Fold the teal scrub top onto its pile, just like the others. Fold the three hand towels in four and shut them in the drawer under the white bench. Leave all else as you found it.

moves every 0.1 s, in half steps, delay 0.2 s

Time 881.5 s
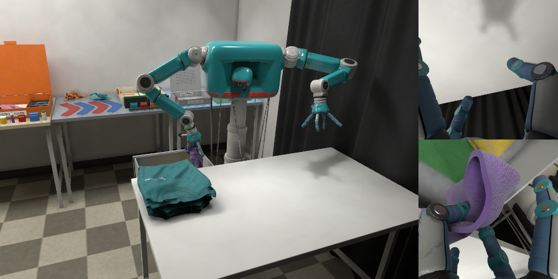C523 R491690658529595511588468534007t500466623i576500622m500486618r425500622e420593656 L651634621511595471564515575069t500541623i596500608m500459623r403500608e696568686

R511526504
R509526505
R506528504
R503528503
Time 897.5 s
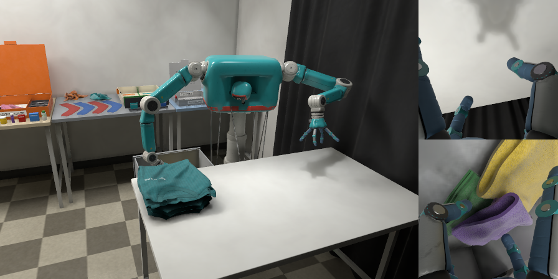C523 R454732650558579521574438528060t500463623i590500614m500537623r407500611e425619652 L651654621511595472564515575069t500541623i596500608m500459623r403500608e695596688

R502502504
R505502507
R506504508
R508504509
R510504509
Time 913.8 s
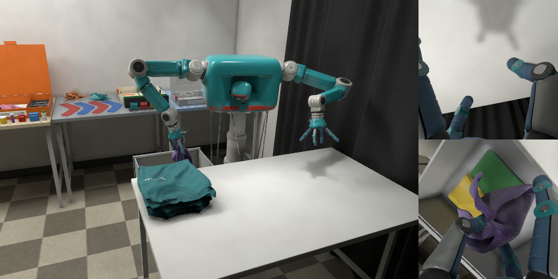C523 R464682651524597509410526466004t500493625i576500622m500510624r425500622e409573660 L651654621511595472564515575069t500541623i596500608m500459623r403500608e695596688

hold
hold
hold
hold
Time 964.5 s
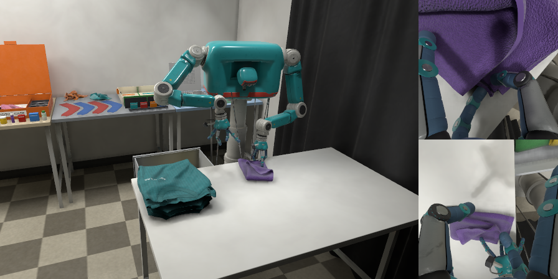C523 R524660629513599493556498583050t500468623i592500612m500532623r405500610e446597629 L579699651493599486401492490011t500512621i584500618m500488620r415500617e639635702

Lt500508503r492500494
Lt500507503i507500494r494500495
Lt500503501m500499500
Lt500496498i501500499m500508497r499500499
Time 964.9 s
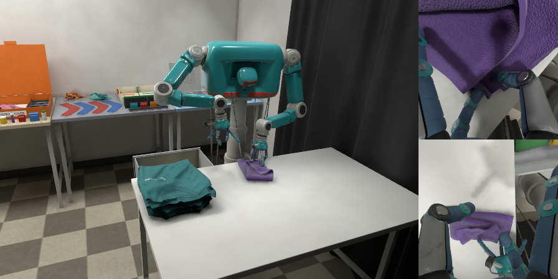C523 R524660629513599493556498583050t500468623i592500612m500532623r405500610e446597629 L579699651493599486401491490024t500519623i594500611m500481623r405500610e639635702

Lt500490496i497500502m500515493r502500502
Lt500486493i496500504m500521489r505500504
Lt500486492i495500504m500519488r506500505
Lt500485491i495500504m500520486r506500505
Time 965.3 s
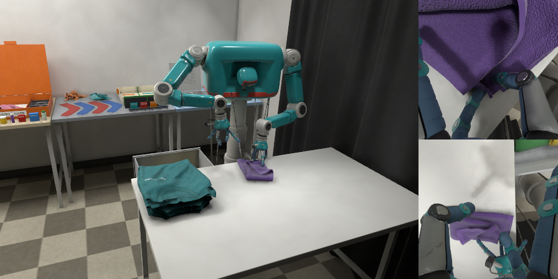C523 R524660629513599493556498583050t500468623i592500612m500532623r405500610e446597629 L579699651493599486401491490006t500511619i593500611m500492618r407500611e639635702

Li495500504r505500504
Lt500486492i494500504m500520486r504500503
Lt500485491i494500504m500521485
Li494500504r502500501
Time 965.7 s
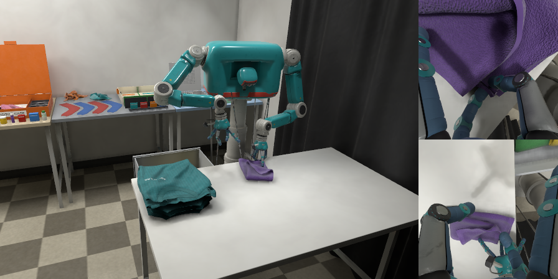C523 R524660629513599493556498583050t500468623i592500612m500532623r405500610e446597629 L579699651493599486401492490003t500509619i588500615m500493618r413500616e639635702

Lt500484490i494500503m500522484
Li494500503
Lt500484489m500523483r503500501
Lt500483489i495500502r504500502
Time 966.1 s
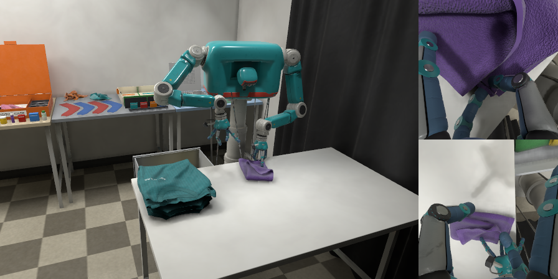C523 R524660629513599493556498583050t500468623i592500612m500532623r405500610e446597629 L579699651493599486401492490002t500509620i579500620m500493619r416500618e639635702

Lr505500503
Lr505500503
hold
Lr502500501
Lt500483488
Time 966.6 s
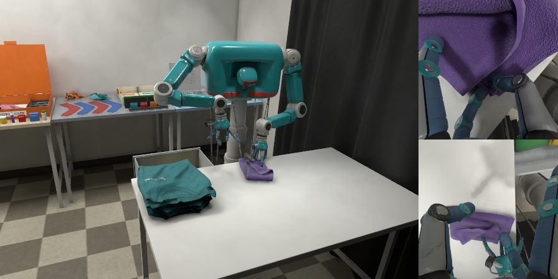C523 R524660629513599493556498583050t500468623i592500612m500532623r405500610e446597629 L579699651493599486401492490002t500509620i576500621m500493619r422500621e639635702

Lm500524481
hold
Lr501500500
L502496501
L502492501500502500500
L502486501r501500500
L502482501502504501500
L502478501502504501500
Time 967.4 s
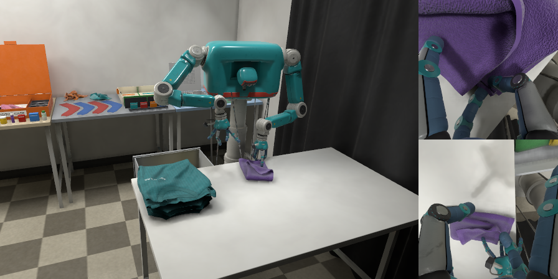C523 R524660629513599493556498583050t500468623i592500612m500532623r405500610e446597629 L580698651493599486401492491002t500509620i576500621m500493619r424500621e640634702

L503476499500504500500
L503476499500504500500
L504476500500504500500e512496490
L504474501500506500500
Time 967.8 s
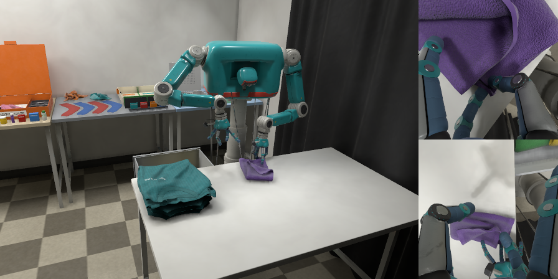C523 R524660629513599493556498583050t500468623i592500612m500532623r405500610e446597629 L580694651492599487401491494002t500509620i576500621m500493619r424500622e641634702

L502476501
L502478501503504499500
L502480501502504501500
L503484499
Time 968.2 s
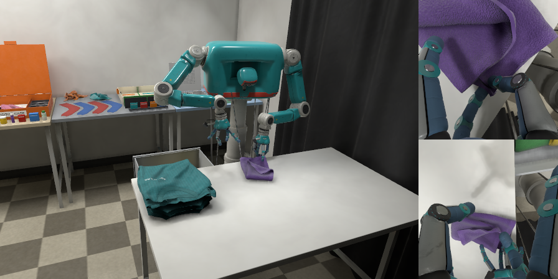C523 R524660629513599493556498583050t500468623i592500612m500532623r405500610e446597629 L581689650492599488400491497002t500509620i576500621m500493619r424500622e643633700

L502490501500502500500
hold
L499496502
hold
